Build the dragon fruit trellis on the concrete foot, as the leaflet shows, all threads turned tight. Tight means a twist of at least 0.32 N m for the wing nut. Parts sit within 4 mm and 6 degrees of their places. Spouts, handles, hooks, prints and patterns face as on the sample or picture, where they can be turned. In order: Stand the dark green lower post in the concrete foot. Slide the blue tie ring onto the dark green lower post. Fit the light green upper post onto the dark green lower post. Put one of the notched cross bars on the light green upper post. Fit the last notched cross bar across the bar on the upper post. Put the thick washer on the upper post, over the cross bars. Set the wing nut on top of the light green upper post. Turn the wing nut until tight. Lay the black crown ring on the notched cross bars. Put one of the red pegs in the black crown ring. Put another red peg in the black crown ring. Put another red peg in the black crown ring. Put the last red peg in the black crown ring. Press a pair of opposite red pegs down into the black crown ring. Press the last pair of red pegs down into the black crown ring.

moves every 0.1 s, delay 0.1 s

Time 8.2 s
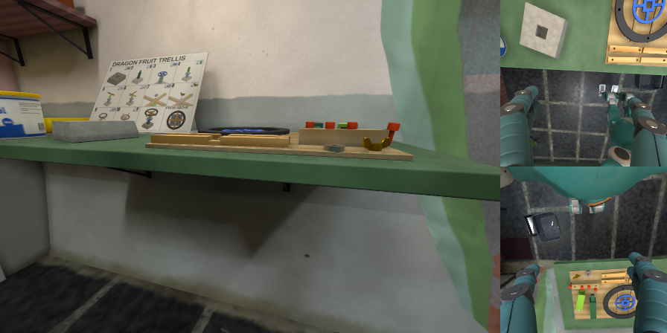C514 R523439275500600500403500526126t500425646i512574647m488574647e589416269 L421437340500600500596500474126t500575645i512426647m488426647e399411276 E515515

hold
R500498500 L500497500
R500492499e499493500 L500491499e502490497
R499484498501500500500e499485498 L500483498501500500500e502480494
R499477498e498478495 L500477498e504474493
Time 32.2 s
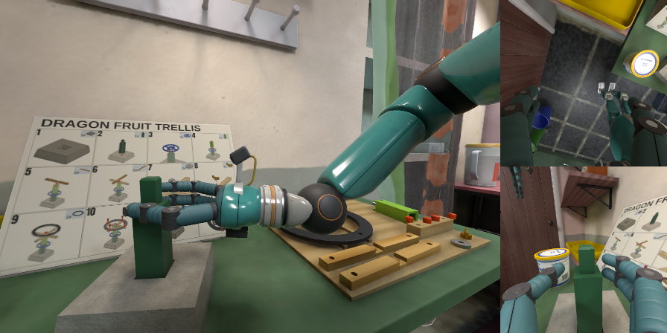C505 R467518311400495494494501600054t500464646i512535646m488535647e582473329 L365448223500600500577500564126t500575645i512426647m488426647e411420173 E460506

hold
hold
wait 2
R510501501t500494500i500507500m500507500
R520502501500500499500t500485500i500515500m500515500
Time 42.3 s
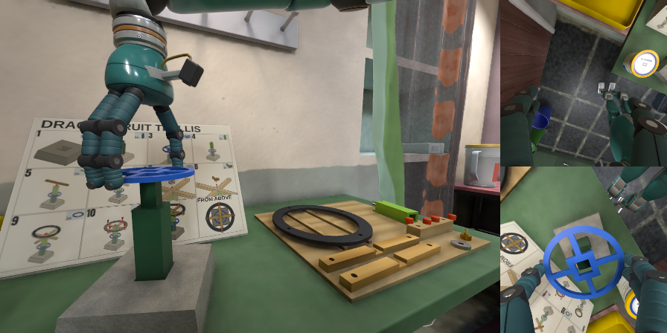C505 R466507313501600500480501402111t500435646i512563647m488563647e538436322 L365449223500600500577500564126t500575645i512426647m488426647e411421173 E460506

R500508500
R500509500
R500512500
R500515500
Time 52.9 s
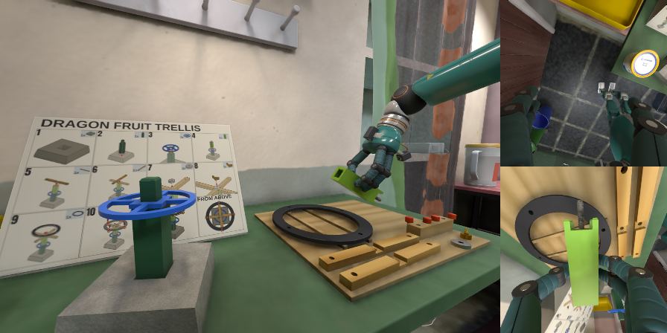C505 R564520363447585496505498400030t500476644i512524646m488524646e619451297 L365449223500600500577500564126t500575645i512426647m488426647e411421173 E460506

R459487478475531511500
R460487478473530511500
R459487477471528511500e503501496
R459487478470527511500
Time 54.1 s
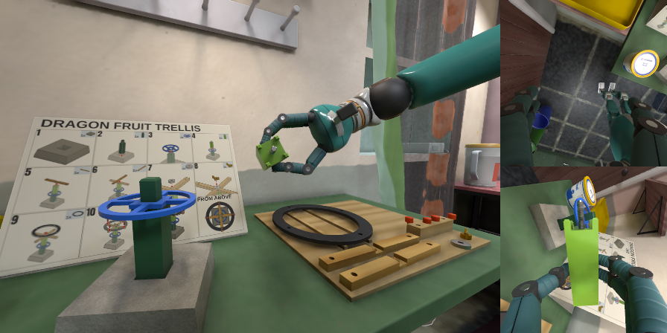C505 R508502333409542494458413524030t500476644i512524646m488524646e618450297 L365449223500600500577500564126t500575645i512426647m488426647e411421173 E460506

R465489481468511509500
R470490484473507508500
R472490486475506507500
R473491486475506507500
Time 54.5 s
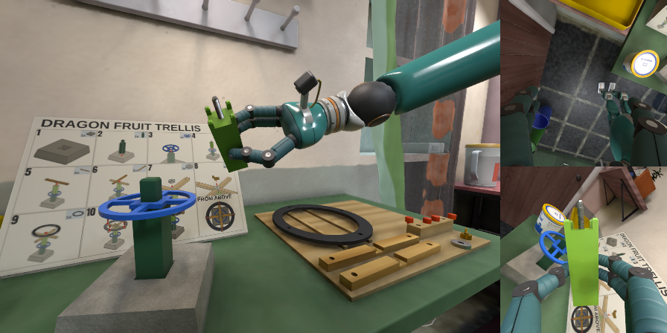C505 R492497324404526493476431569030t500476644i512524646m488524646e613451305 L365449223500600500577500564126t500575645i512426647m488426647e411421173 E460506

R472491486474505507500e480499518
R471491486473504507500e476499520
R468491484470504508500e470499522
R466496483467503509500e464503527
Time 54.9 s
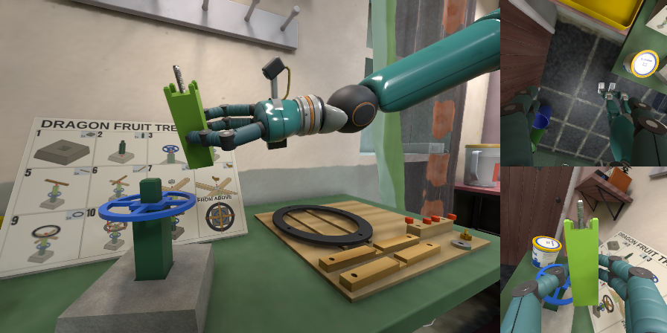C505 R480493318401514492488462592030t500476644i512524646m488524646e604452313 L365449223500600500577500564126t500575645i512426647m488426647e411421173 E460506

R474502488475502507500e469508520
R487510494485501504500e480508513
R496508498493501502500e490505506
R499504500 Le498502501
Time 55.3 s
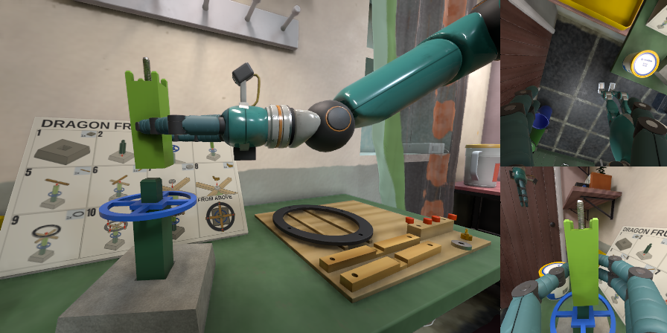C505 R469493312400502492492497600030t500477644i512524646m488524646e591454322 L365449223500600500577500564126t500575645i512426647m488426647e411421173 E460506

hold
hold
hold
hold
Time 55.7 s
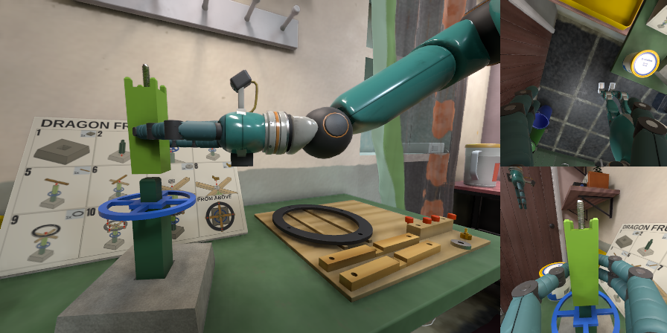C505 R468494312400501493493499600030t500477644i512524646m488524646e591455323 L365449224500600500577500564126t500575645i512426647m488426647e411421173 E460506

R499504500499500500500
R498507499498500500500
R499508499498500500500
R500507500
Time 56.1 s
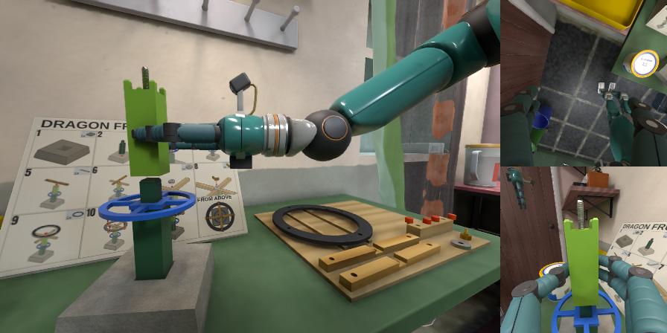C505 R468496312400501493493500600030t500477644i512524646m488524646e590456323 L365449223500600500577500564126t500575645i512426647m488426647e411421173 E460506

R500509500
R500513500t500530486i500474490e493503504
R500516500
R500519500
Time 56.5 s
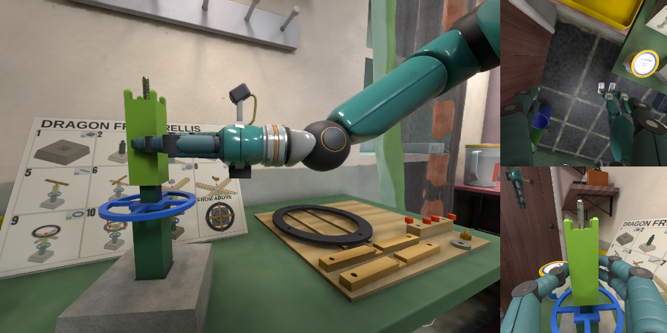C505 R468499312400500493493501600030t500477644i512524646m488524646e587457325 L365449223500600500577500564126t500575645i512426647m488426647e411421173 E460506

R501517500
R501515500
R501513500
R501512500
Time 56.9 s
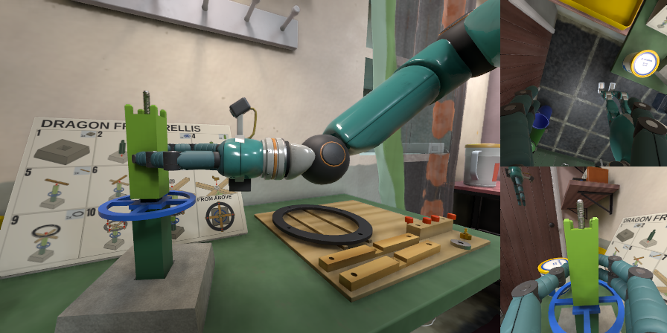C505 R468503312400500493493501600030t500477644i512524646m488524646e585459326 L365449224500600500577500564126t500575645i512426647m488426647e411421173 E460506

R501512500
R500511500
R501511500
hold
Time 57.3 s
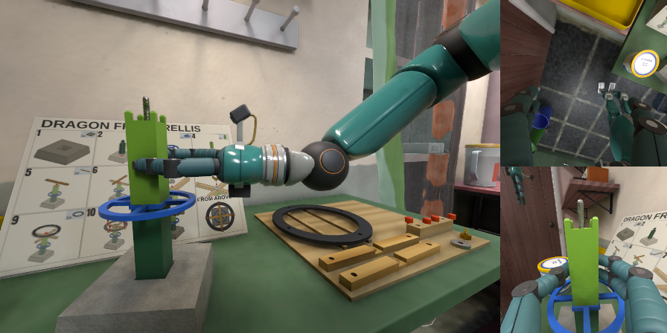C505 R468505312400499493493500600030t500477644i512524646m488524646e585460327 L365449223500600500577500564126t500575645i512426647m488426647e411421173 E460506

hold
R501505500t500524491i500481494m500481494
R501501499t500508498i500493499m500493499
R501500499t500499500i500501500m500501500
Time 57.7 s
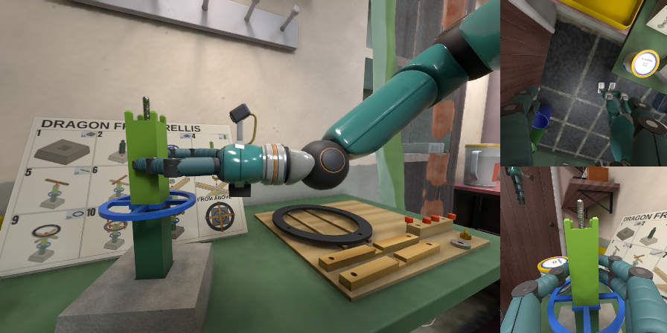C505 R468504312400500493493501600031t500476645i512524646m488524646e585460326 L365449224500600499577500564126t500575645i512426647m488426647e411421173 E460506

Rt500498500i500502500m500502500
R500501500t500497500i500503500m500503500
hold
hold
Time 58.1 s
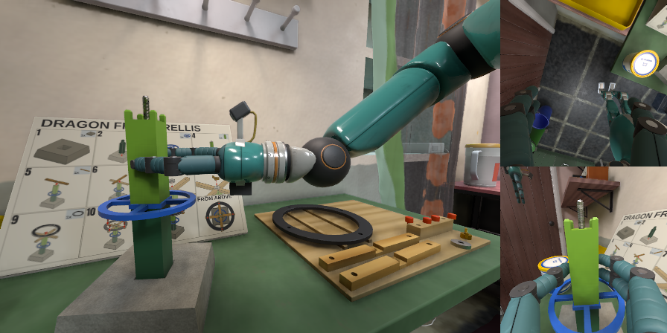C505 R468504311400501493493501600037t500473645i512527647m488527647e586459326 L365449223500600500577500564126t500575645i512426647m488426647e411421173 E460506

hold
R510500501i500499500m500499500
R521500501501500500500t500504499i500496499m500496499
R526500501508500497500t500499501i500499500m500499500
R525501501516499494500t500505499i500495499m500495499
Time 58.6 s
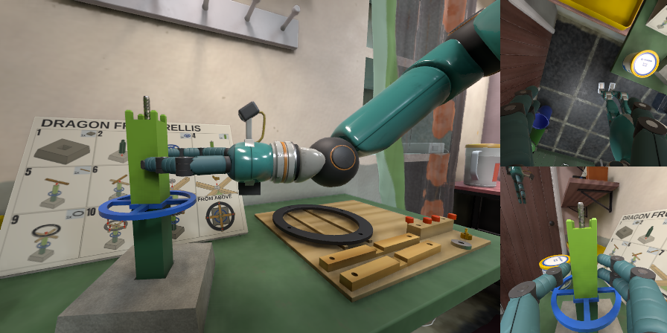C505 R472504312400501493493501600037t500473645i512527647m488527647e590459324 L365449223500600500577500564126t500575645i512426647m488426647e411421173 E460506

R524502502522498492500t500499501i500501500m500500501
R524505503526497490500i500501500m500501500
R524507503527496489500
R523508503527495489500m500501500
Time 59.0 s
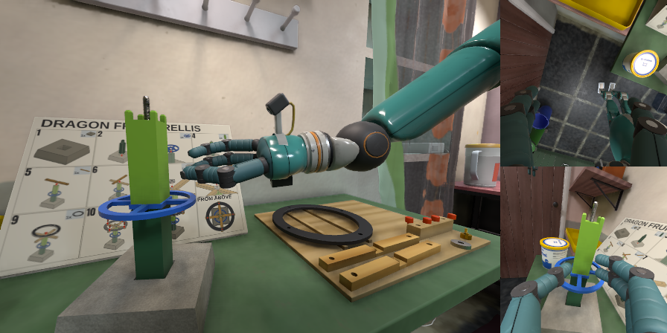C505 R484506312401515493489470595034t500474645i512525646m488525647e603455315 L365449223500600500577500564126t500575645i512426647m488426647e411421173 E460506

R521508502526494490500
R521509502525493490500
R520509503523492490500
R518508503521492491500
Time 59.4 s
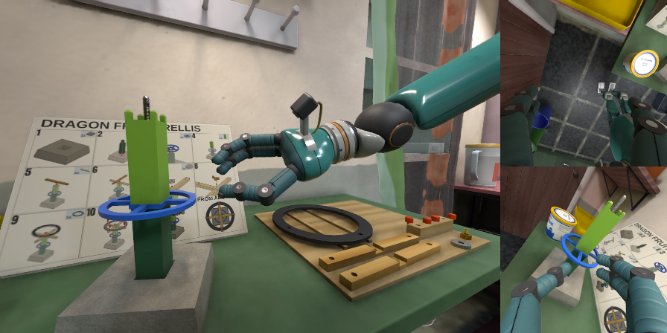C505 R494510314406532494474438574036t500473646i512526646m488526647e612452306 L365449223500600500577500564126t500575645i512426647m488426647e411421173 E460506

R518508503521491491500
R519509502521490491500e504488489
R520509502522488490500e503485489
R522510502524486489500
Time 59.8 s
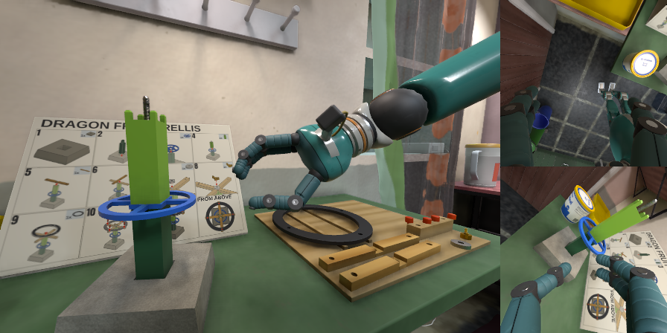C505 R502513316411546495458423548036t500473646i512526646m488526647e616449301 L365449223500600500576500564126t500575645i512426647m488426647e411421173 E460506

R523509504524485489500
R523509503523484489500
R523509503522484489500
R523510504521483489500
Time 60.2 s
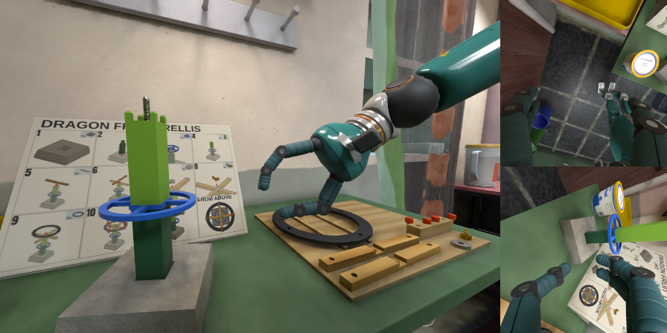C505 R512518317421561495439421507036t500473646i512526646m488526647e617443295 L365449223500600500577500564126t500575645i512426647m488426647e411421173 E460506

R523510504521481489500
R523509504520480488500
R522509504518480488500
R522509503517480489500
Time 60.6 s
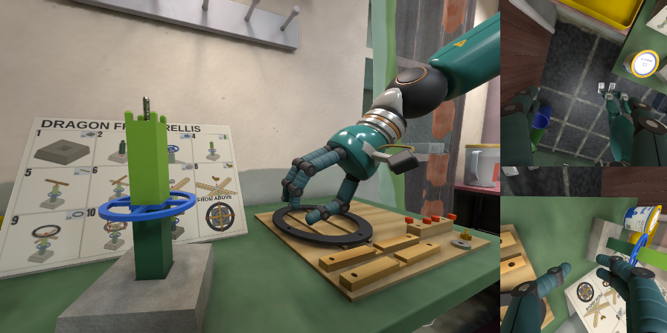C505 R522522318434575496431437465036t500473646i512526646m488526647e617439291 L365449223500600500577500564126t500575645i512426647m488426647e411421173 E460506

R522509503516479489500e502498495
R522509503515478489500
R522509503514477489500
R522509504514476488500
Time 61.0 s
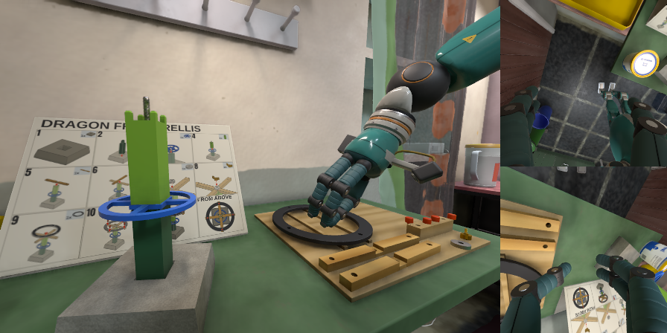C505 R532526320448586497440461430036t500473646i512526646m488526647e617437289 L365449223500600500577500564126t500575645i512426647m488426647e411421173 E460506

R522509504513476488500
R522510503511476488500
R522509503509475488500
R522509503508474488500
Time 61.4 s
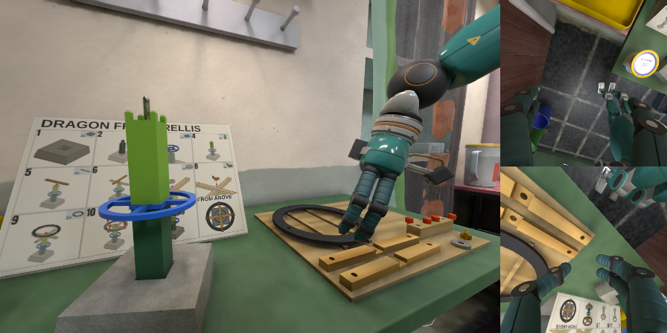C505 R543531321465594498467486407036t500473646i512526646m488526647e617436289 L365449223500600500577500564126t500575645i512426647m488426647e411421173 E460506

R521510503507474488500
R521511503506474488500
R520513503505474488500
R517515503504475489500
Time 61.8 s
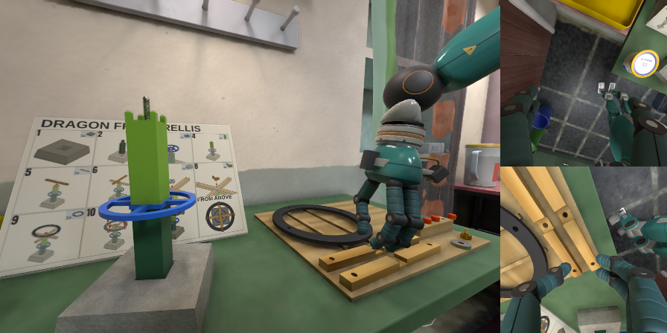C505 R553535323483599498505499400036t500473646i512526646m488526647e616437291 L365449223500600500577500564126t500575645i512426647m488426647e411421173 E460506

R513516502503478490500
R507515502502485492500
R502513500500492496500
R500508500500497498500
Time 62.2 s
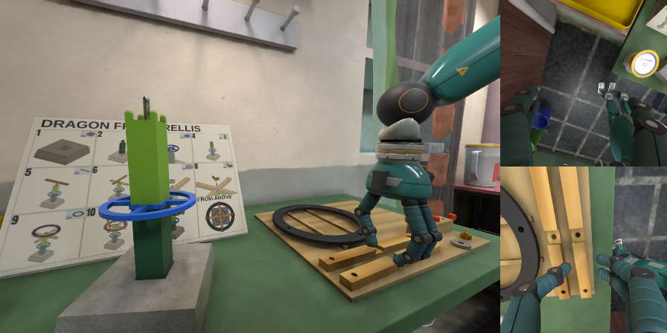C505 R559542324498600500537501407036t500473646i512526646m488526647e615441296 L365449223500600500577500564126t500575645i512426647m488426647e411421173 E460506

hold
R500500500500500500500
hold
hold
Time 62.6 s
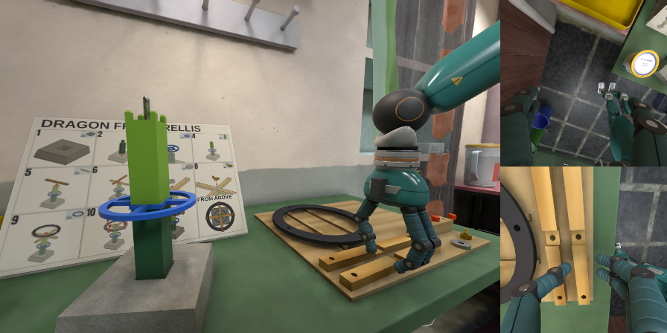C505 R559544324499600500540500408036t500473646i512526646m488526647e614442298 L365449223500600500577500564126t500575645i512426647m488426647e411421173 E460506

R499505498500499500500
R498509497500497500500
R499512498
R500511500
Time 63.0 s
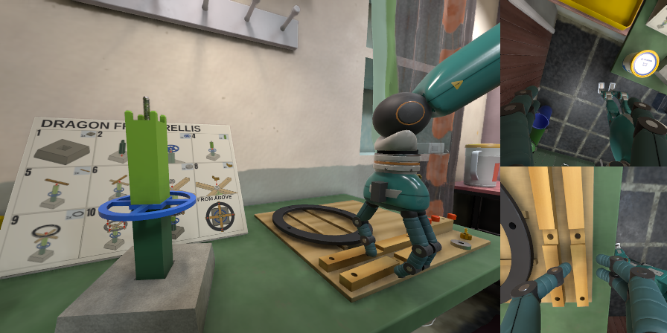C505 R558546323499600500542500409036t500473646i512526646m488526647e614443299 L365449223500600500577500564126t500575645i512426647m488426647e411421173 E460506

R500507500
hold
hold
hold
Rt500505500i500496500m500495500
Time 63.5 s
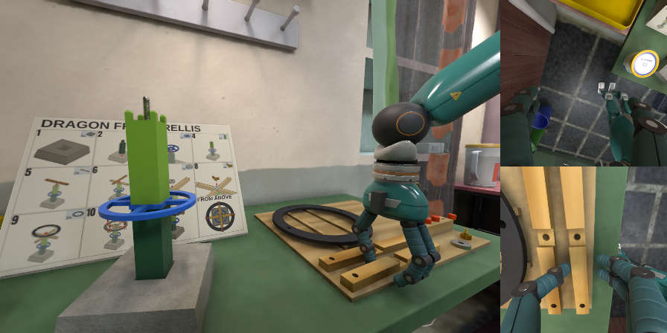C505 R558549323499600500542500409036t500473646i512526646m488526647e614445300 L365449223500600500577500564126t500575645i512426647m488426647e411421173 E460506

hold
Rt500505500i500496500m500495500
Rt500505500i500496500m500495500
Rt500505500i500496500m500495500
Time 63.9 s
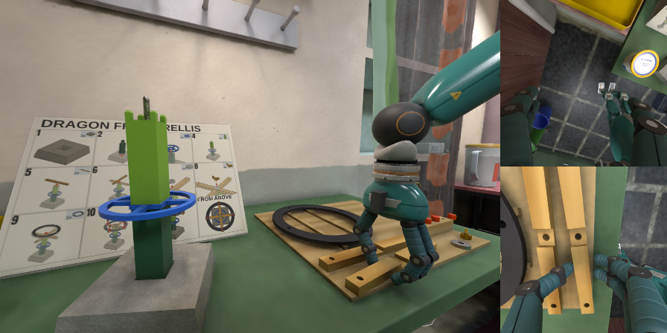C505 R558549323499600500542500409027t500478646i512522646m488522647e614445300 L365449223500600500577500564126t500575645i512426647m488426647e411421173 E460506

Rt500505500i500496500m500495500
Rt500501500i500496500m500499500
Ri500496500
R500501500i500499500
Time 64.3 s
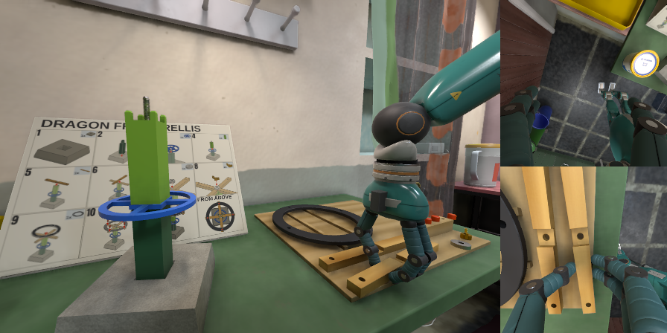C505 R558549323499600500542500409020t500481646i512518646m488519647e614445300 L365449223500600500577500564126t500575645i512426647m488426647e411421173 E460506

Rt500510497i500496499m500493498
Rt500518493i500490496m500487495
Rt500523489i500485494m500482493
Rt500521490
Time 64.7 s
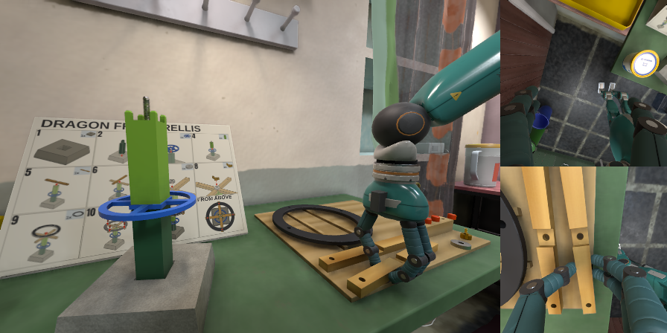C505 R558549323499600500542500409018t500483646i512517646m488518647e614445301 L365449223500600500577500564126t500575645i512426647m488426647e411421173 E460506

Ri500484494m500482493
hold
hold
R500490500
R499478500
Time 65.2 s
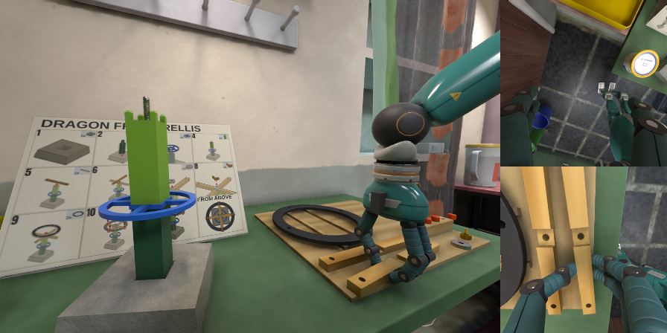C505 R558549323499600500542500409017t500484645i512517646m488518647e614445301 L365449223500600500577500564126t500575645i512426647m488426647e411421173 E460506

R492467499500502500500e505491489
R484460498500503500500
R475459496500504500500
R468462495499504500500
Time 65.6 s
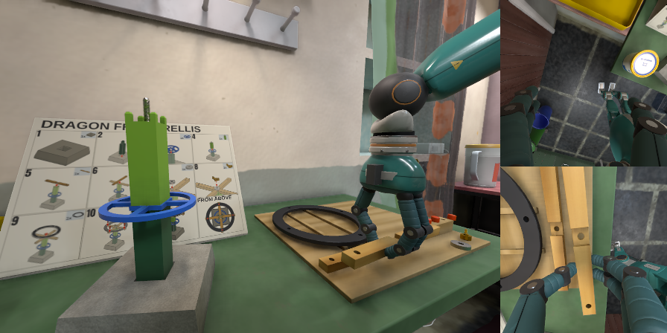C505 R555536323499600500540500408017t500484645i512517646m488518647e615442296 L365449223500600500577500564126t500575645i512426647m488426647e411421173 E460506

R464462496499504500500
R464462496499504500500
R464461495500504501500
R465462495500503500500
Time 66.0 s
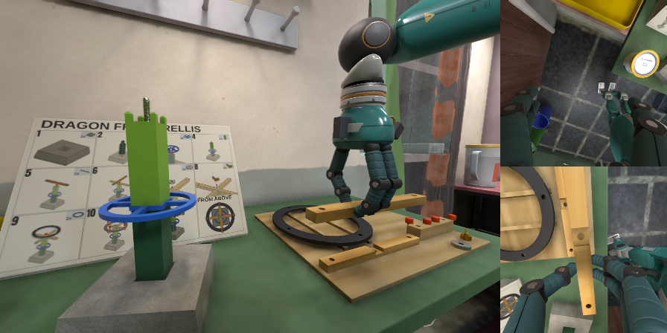C505 R540519321500600500534500406017t500484645i512517646m488518647e612447304 L365449223500600500577500564126t500575645i512426647m488426647e411421173 E460506

R465462495500503500500
R465463496499504500500
R465463496499504500500e458509529
R465462495500504500500e454502525
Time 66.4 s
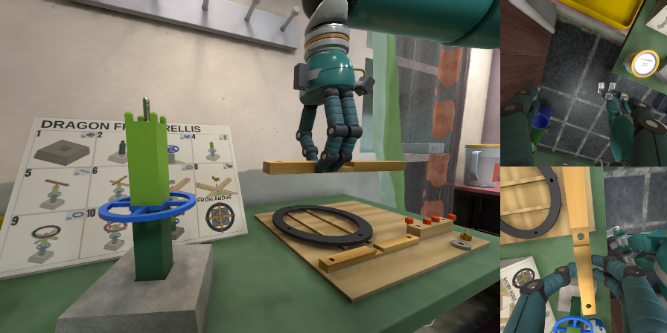C505 R525502319499600500529500404017t500484645i512517646m488518647e599456318 L365449223500600500577500564126t500575645i512426647m488426647e411421173 E460506

R465463495500504500500e455491518
R464464495500503500500e457478510
R462465496501503500500e458471504
R460467495501504500500e460470500
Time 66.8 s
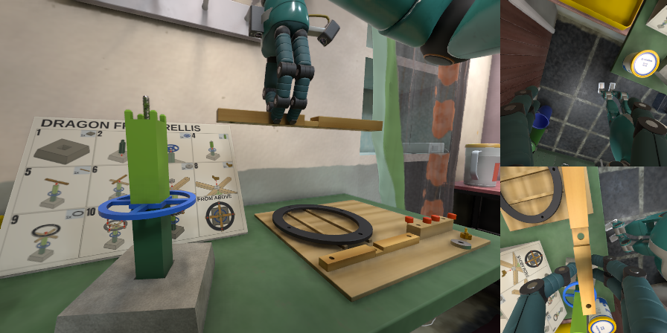C505 R509485318499600500523500403017t500484645i512517646m488518647e579452326 L365449223500600499577500564126t500575645i512426647m488426647e411421173 E460506

R457471495500504500500e460469496
R456474495500504501500e460469492
R454480494500504501500e459471489
R451487494500504501500e457479489
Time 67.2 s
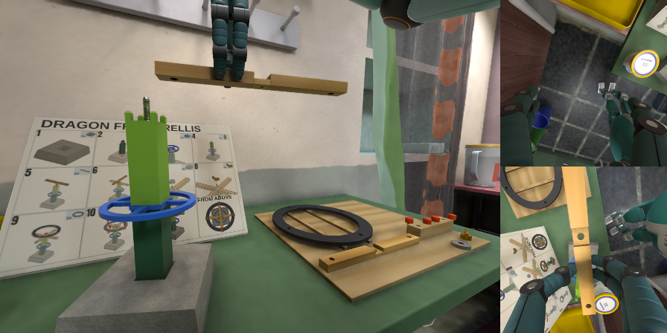C505 R490472316499600500517500401017t500484645i512517646m488518647e560438325 L365449223500600500577500564126t500575645i512426647m488426647e411421173 E460506

R449495494501504501500e453489490
R450504494501504500500e453498491
R453511495500503500500e457500490
R458513496500503501500t500520491i500483493e463504491
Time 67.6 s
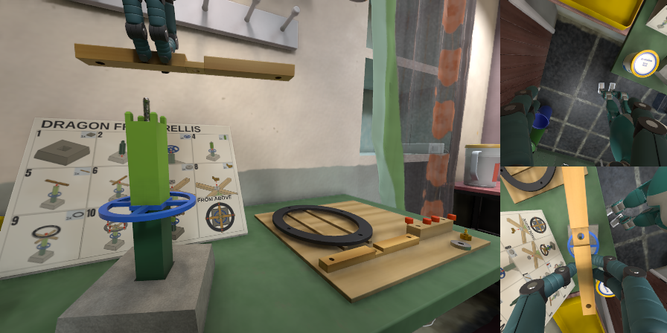C505 R468470313500600501511501401017t500484645i512517646m488518647e539432320 L365449223500600500577500564126t500575645i512426647m488426647e411421173 E460506

R472515497
R488515499501501501500
R497509500
hold
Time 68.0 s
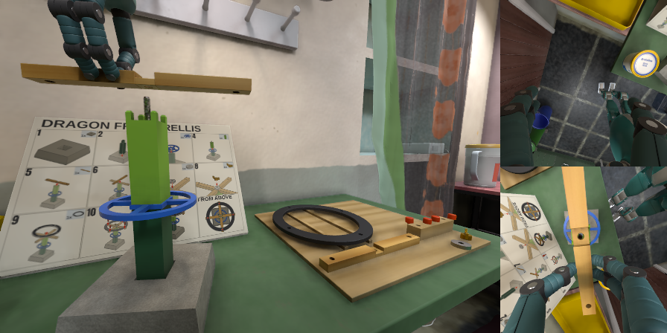C505 R455476312499600501508501400017t500484645i512517646m488518647e528434318 L365449223500600500577500564126t500575645i512426647m488426647e411421173 E460506

hold
hold
R500501501499502500500
R499502502498503499500
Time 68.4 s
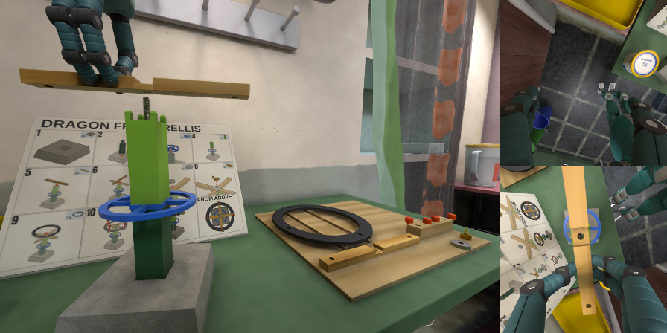C505 R455477312499600501508501400017t500484645i512517646m488518647e528435318 L365449223500600500577500564126t500575645i512426647m488426647e411421173 E460506

R498503503497503499500
R498503503498503499500
R499504502499502500500
R500506500
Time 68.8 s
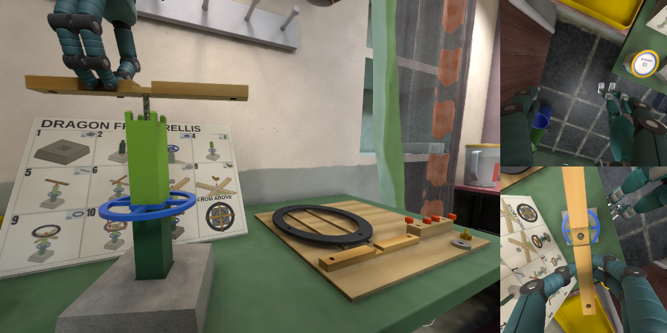C505 R454478313500600498503498400017t500484645i512517646m488518647e527436318 L365449223500600500577500564126t500575645i512426647m488426647e411421173 E460506

R500507500
R500508500
R500509501
R499510501
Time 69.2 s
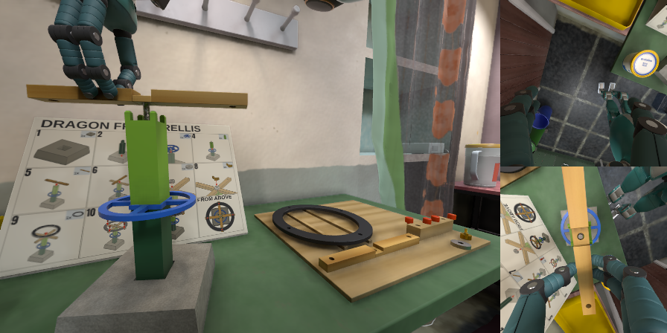C505 R454481313499600497503497400017t500484645i512517646m488518647e527437319 L365449223500600500577500564126t500575645i512426647m488426647e411421173 E460506

R499510500
R500509500
R500507500
R500505500500500499500
